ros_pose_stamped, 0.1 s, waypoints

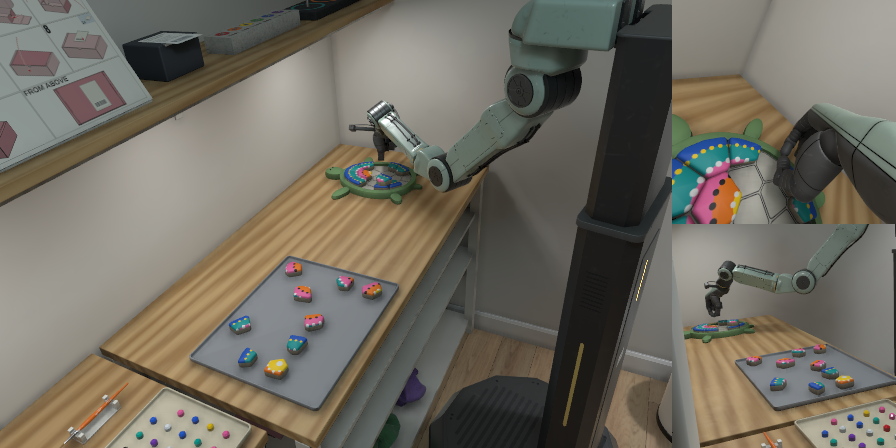R 735 -338 64, 7 -7 -99, 43 -90 9, 0, tips 22 45 131, 25 65 133, 8 52 89, -13 48 79. Base. Camera -294 1056 893, 57 -62 -53, -77 -63 -9
pose: {position: {x: 0.7347, y: -0.3379, z: 0.0644}, orientation: {x: 0.974, y: 0.221, z: 0.028, w: 0.042}}
gripper: {position: 0.0000}
thumb: {thumb_x: 0.0221, thumb_y: 0.0449, thumb_z: 0.1307}
index: {index_x: 0.0246, index_y: 0.0651, index_z: 0.1330}
middle: {middle_x: 0.0081, middle_y: 0.0522, middle_z: 0.0886}
ring: {ring_x: -0.0135, ring_y: 0.0483, ring_z: 0.0790}
base: {forward: 0.0000, left: 0.0000, turn_left: 0.000}

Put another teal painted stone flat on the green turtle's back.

pose: {position: {x: 0.7348, y: -0.3380, z: 0.0802}, orientation: {x: 0.974, y: 0.221, z: 0.028, w: 0.042}}
gripper: {position: 0.0353}
thumb: {thumb_x: 0.0190, thumb_y: 0.0169, thumb_z: 0.1422}
index: {index_x: 0.0199, index_y: 0.0953, index_z: 0.1430}
middle: {middle_x: 0.0081, middle_y: 0.0521, middle_z: 0.0897}
ring: {ring_x: -0.0135, ring_y: 0.0483, ring_z: 0.0800}
base: {forward: 0.0006, left: 0.0000, turn_left: 0.000}
